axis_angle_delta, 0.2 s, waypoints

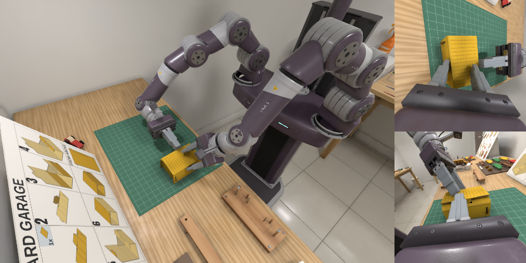R 503 -129 75, 8 98 -16, 100 -8 -1, 0. L 501 -61 67, 34 -54 -77, -32 -83 45, 51. Base. Camera 791 235 621, -51 -48 -71, -74 67 8

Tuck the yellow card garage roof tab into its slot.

right position: 0.1 0.0 -0.2; rotation: -0.69 0.26 -0.68 0.2; gripper: 0.0
left position: 0.0 -0.1 -1.3; rotation: 0.04 -0.53 -0.85 0.9; gripper: 5.0
base: 0.1 0.1 0.0
